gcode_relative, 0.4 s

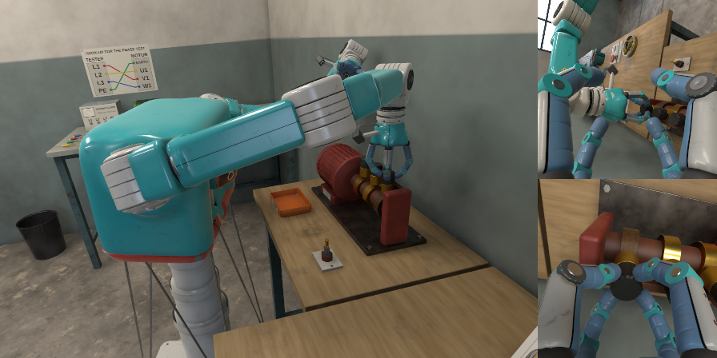R 534 -33 180, 1 -1 -100, 31 95 0, 23, tips 0 -17 121, 16 0 120, 0 19 121, -20 0 122. L 454 154 351, -28 -90 -33, -86 39 -34, 60, tips 0 37 123, 37 0 123, 0 -37 123, -37 0 123. Base. Camera 320 -767 505, -8 91 -40, 100 6 -8

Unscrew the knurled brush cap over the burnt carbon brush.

T1 G91 G1 X0.5 Y-1.3 Z0.6 A-0.5 B0.1 C31.1 S7.7
T1 M100 (index) 1.0 1.0 1.0
T1 M100 (middle) -1.0 0.9 0.0
T1 M100 (ring) 0.1 1.0 -0.1
